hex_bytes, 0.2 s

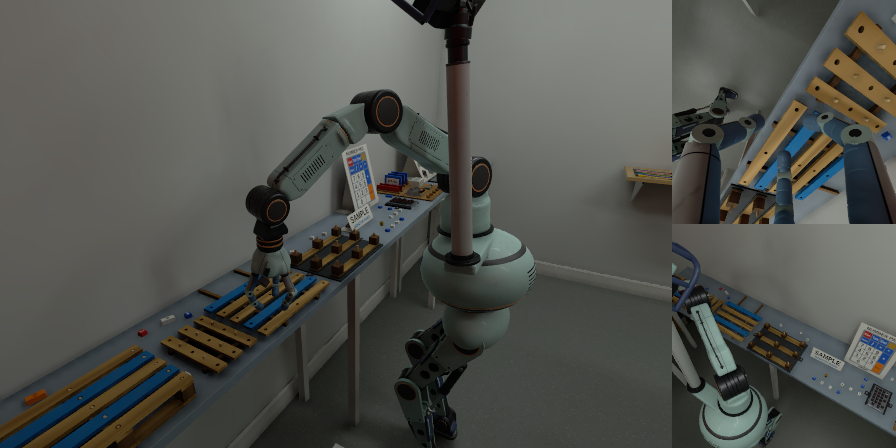R -163 516 812, -4 100 7, -86 -7 51, 51, tips 0 -33 147, 29 17 147, -29 17 146. Base. Camera 1433, -1 37 93, 100 2 0

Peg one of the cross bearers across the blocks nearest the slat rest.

800800800800800800A568008008008008008008008008007DE97D7FE
